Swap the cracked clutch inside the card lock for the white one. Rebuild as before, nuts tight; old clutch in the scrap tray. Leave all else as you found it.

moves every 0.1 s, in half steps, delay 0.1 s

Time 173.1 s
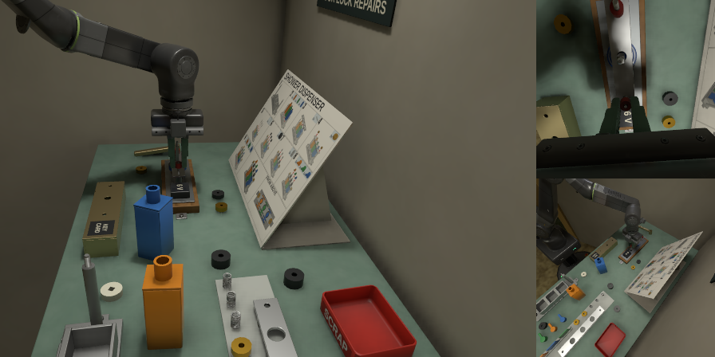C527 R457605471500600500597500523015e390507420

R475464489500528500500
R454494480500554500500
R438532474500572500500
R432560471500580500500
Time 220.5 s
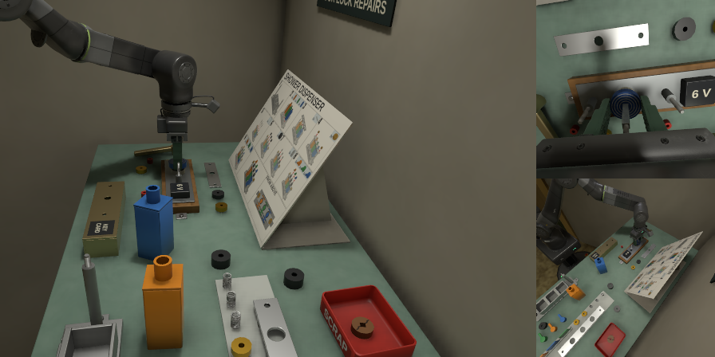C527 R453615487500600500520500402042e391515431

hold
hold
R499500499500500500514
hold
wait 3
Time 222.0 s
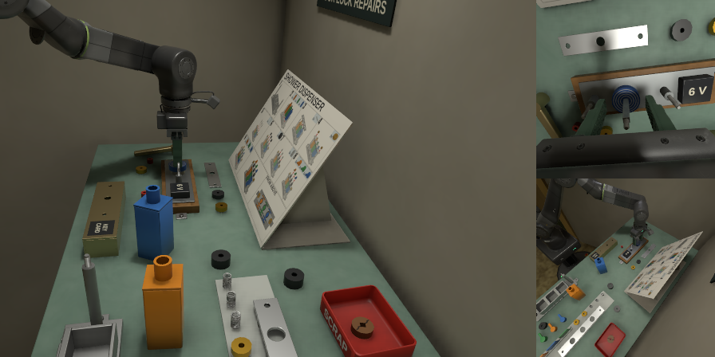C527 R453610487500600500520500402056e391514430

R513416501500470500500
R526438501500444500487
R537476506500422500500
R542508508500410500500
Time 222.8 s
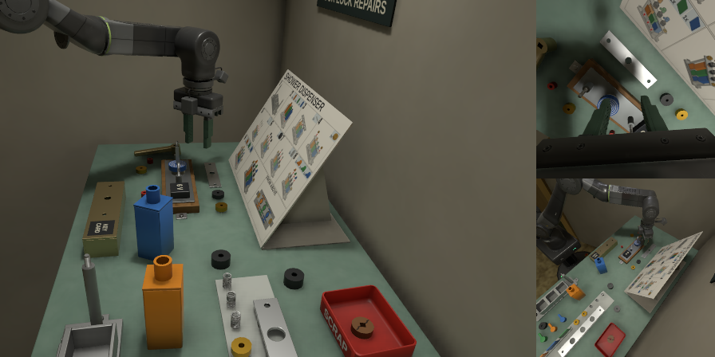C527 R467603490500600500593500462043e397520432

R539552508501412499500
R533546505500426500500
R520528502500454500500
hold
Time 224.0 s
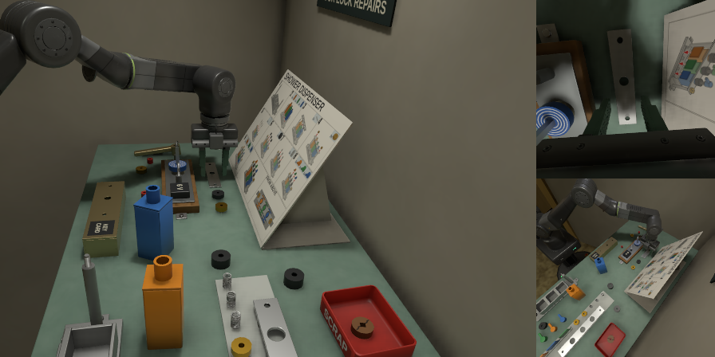C527 R475624492500600500597500523043e406534438

R499510499501500499460
R499500499501500499460
hold
hold
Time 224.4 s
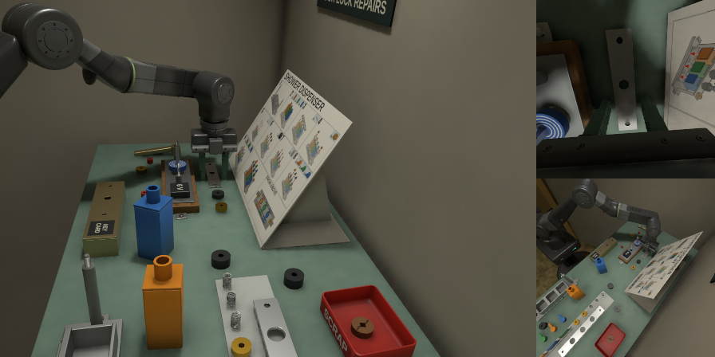C527 R475625492500600500597500523033e406535439

R500498497500500500490
R500498497500500500490
R497498497500500500490
R497498497
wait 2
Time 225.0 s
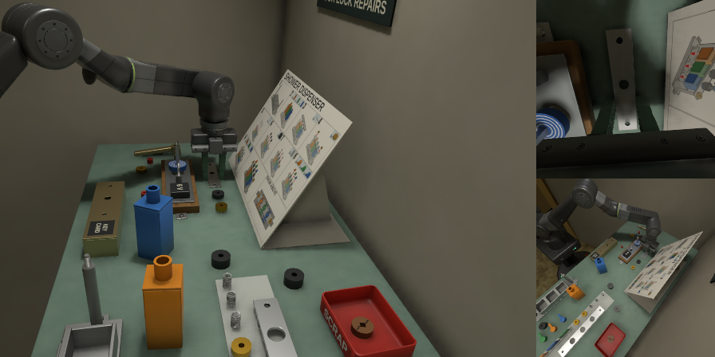C527 R475625492500600500597500523029e406535439

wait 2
R500478497
R499454499
R494426495
R485408490
R470400479
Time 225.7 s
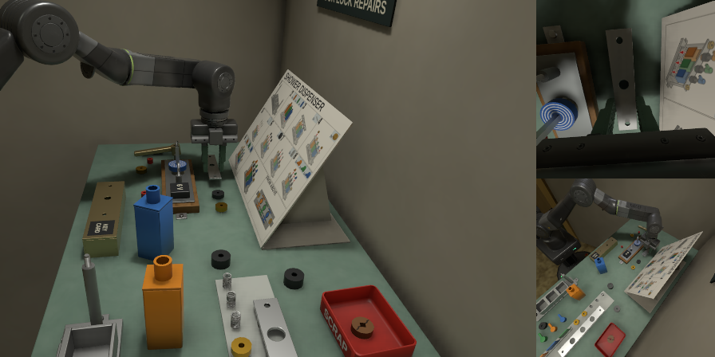C527 R474617492500600500597500523029e404531437

R454404470
R437418460
R428440455
R434474457
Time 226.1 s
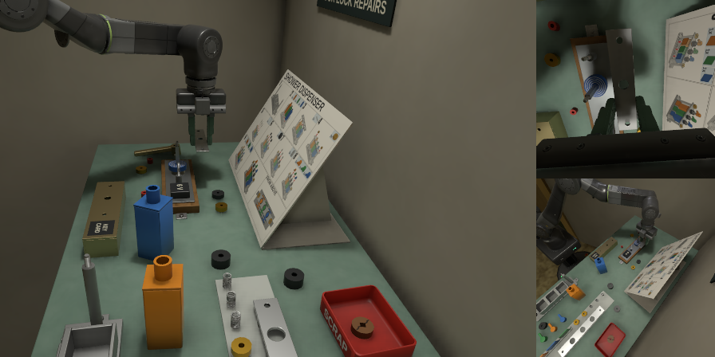C527 R464597485501600500597499523029e392512426

R448502465
R472510480
hold
R497498497
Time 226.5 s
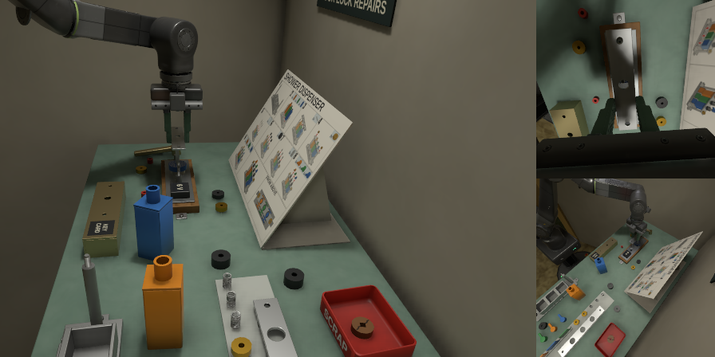C527 R455596479500600500597500523029e388507423

hold
R498498496
R500504497
R499512499
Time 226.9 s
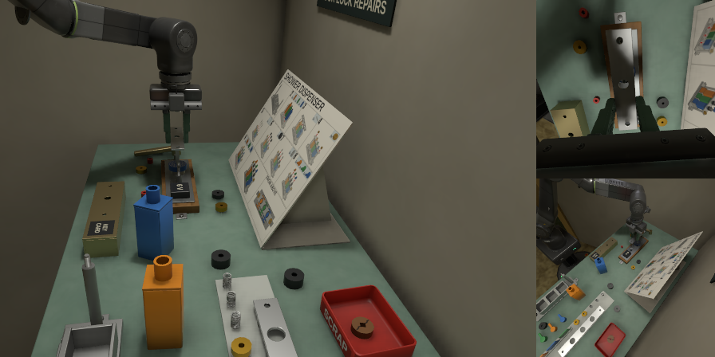C527 R455596479500600500597500523029e388507422

R499518499
R499520499
R500522497
R500522497
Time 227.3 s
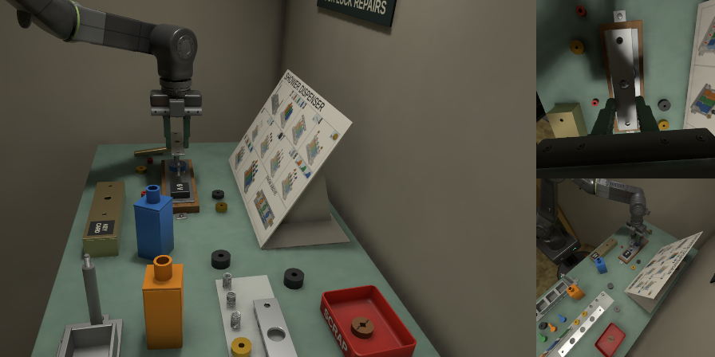C527 R455600479500600500597500523029e389508423

R499524499
R497524497
R497516497
hold
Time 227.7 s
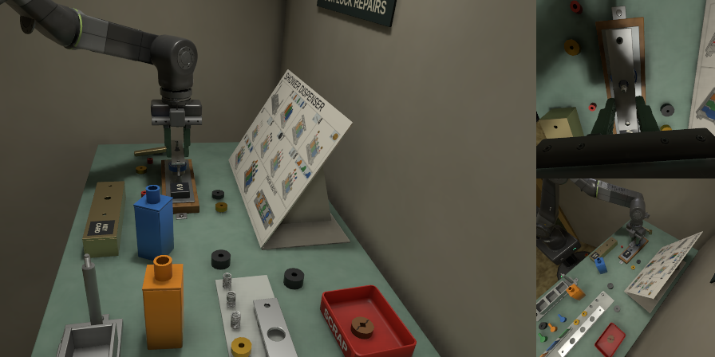C527 R455606479500600500597500523029e390510425

hold
hold
R499512499
R499528499
R500532497
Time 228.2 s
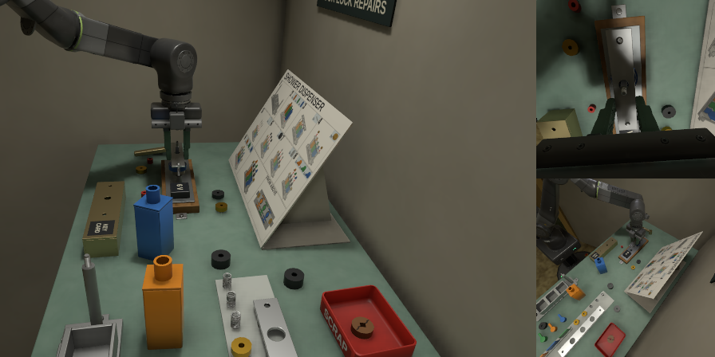C527 R455608479500600500597500523029e390510425

R500524497
R500512497
hold
hold
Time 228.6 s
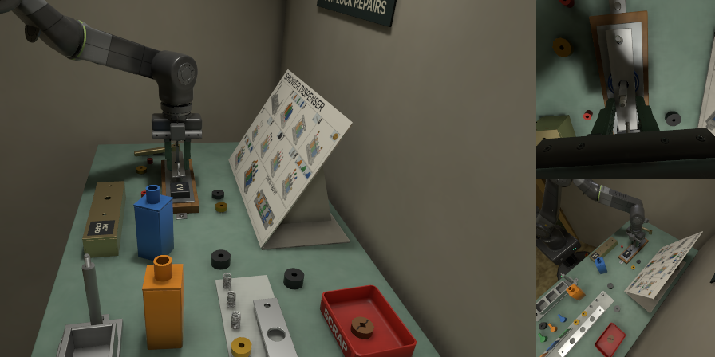C527 R455613479500600500597500523029e391512427

R497498497500500500514
hold
hold
hold
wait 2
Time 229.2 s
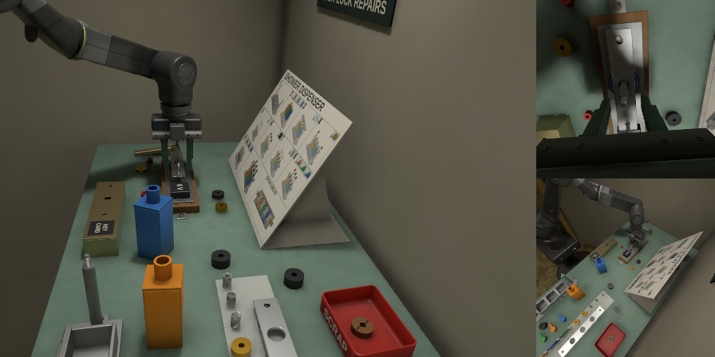C527 R455613479500600500597500523043e391512427

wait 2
R499474499
R499446499
R497418500
R491408508
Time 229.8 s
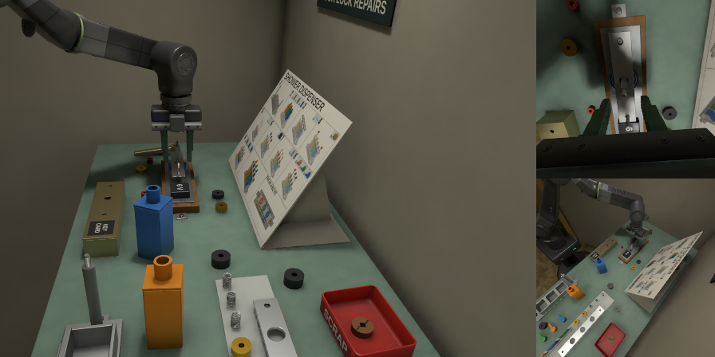C527 R455606479500600500597500523043e390510425

R467428540
R439462574501500501486
R423502592
R422528591500500500500
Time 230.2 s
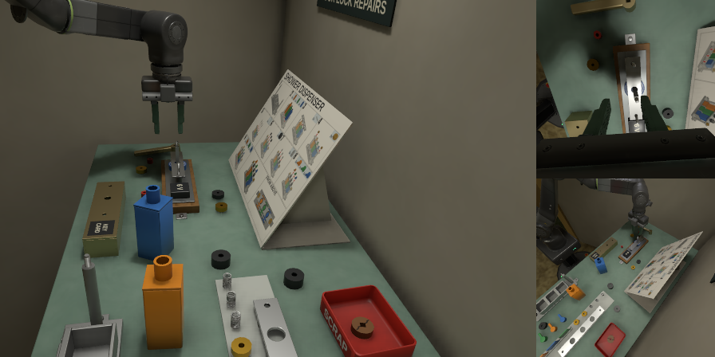C527 R446594490500600501597500523043e385508426

R430554582
R440572570
R455574551
R469562534
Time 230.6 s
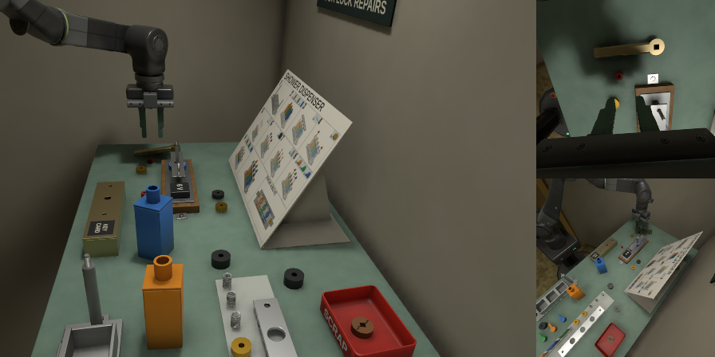C527 R432607507500600500597500523029e380514437

R484536515
hold
hold
hold
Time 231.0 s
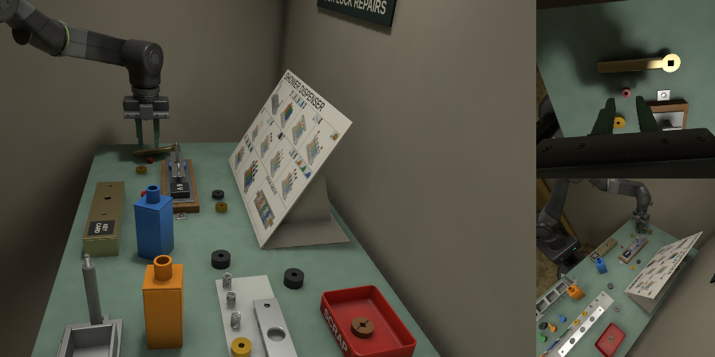C527 R429614511500600500597500523029e379518442

R501518499
R501536499
R500544497
R500540497
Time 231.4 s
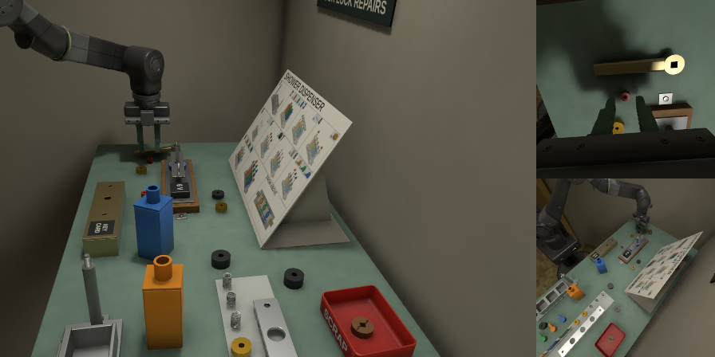C527 R430619511500600500597500523029e380520443

R498530496
R499522499500500500471
hold
R499502499
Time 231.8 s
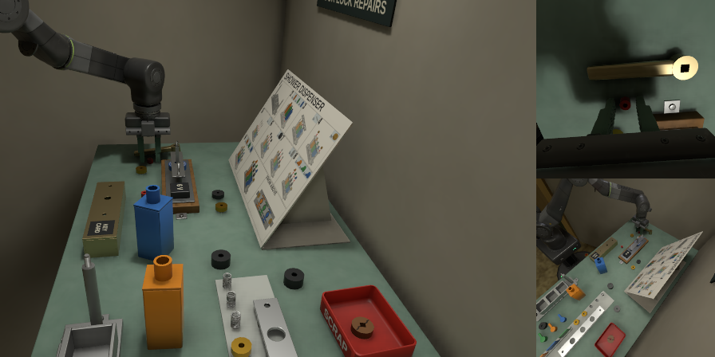C527 R430625511500600500597500523029e381522445

hold
hold
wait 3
R500476497
R504450496
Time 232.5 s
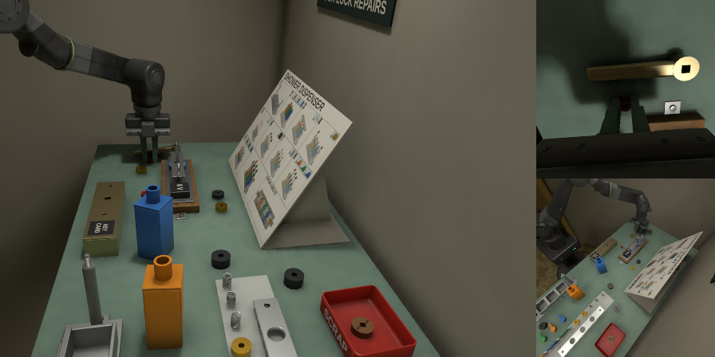C527 R430624511500600500597500523014e380522445

R519426488
R537416477
R560418465
R575432457
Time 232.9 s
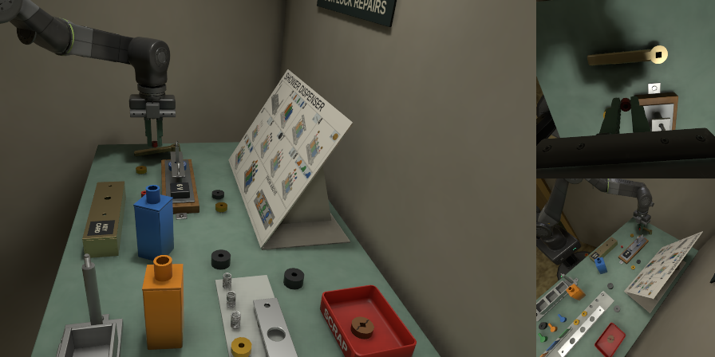C527 R435609508500600500597500523014e381518440

R571462459
R557486465
R533498481
hold
